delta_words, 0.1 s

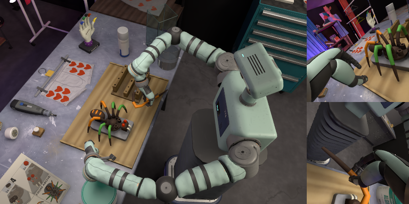R 15 1017 667, -16 99 -3, 69 9 -72, 8, tips 13 27 104, 20 47 105, 5 48 105. L -222 1049 430, 6 92 39, 60 28 -75, 12, tips 13 -22 104, 13 -57 106, 6 -37 62. Base. Camera 2173, 4 83 55, 100 -5 0

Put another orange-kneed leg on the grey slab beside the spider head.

R left 27 up 35 near 9 tipnear 2 ccw 9 tipleft 9 close 8t501510497i499495498m500496498 L right 0 open 1t500500500i500500500m500500500 B500500500
